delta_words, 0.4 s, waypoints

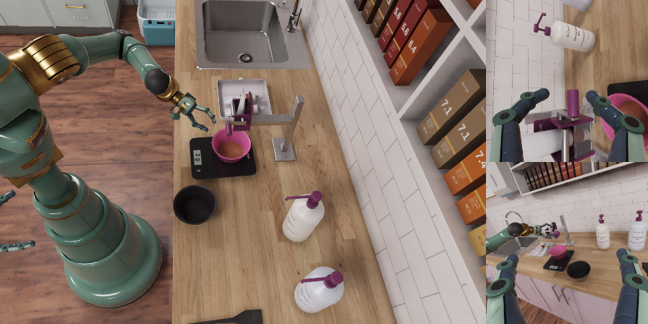R -337 554 211, 83 8 55, 53 18 -83, 83, tips 0 -50 96, 0 49 97. L -31 693 549, 80 44 -42, -47 88 2, 32, tips 0 22 96, 0 -21 96. Camera 961, 7 84 53, 100 -9 0

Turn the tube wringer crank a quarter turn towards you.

R right 0 tipaway 0 L left 4 up 4 near 4 cw 2 close 1t500500500i500500500
